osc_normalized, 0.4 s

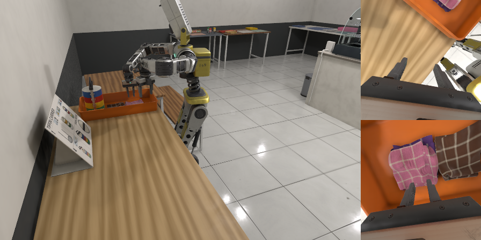R 447 -116 78, -2 10 -99, 98 22 0, 30. L 322 182 203, 5 -7 -100, -84 -54 0, 69. Base. Camera 275 1588 760, -11 -87 -48, -99 13 0

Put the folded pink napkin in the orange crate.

[-0.014, -0.010, 0.227, 0.000, 0.000, 0.000, 0.24, 0.000, 0.000, 0.000, 0.000, 0.000, 0.000, -0.25, 0.000, 0.000, 0.000]
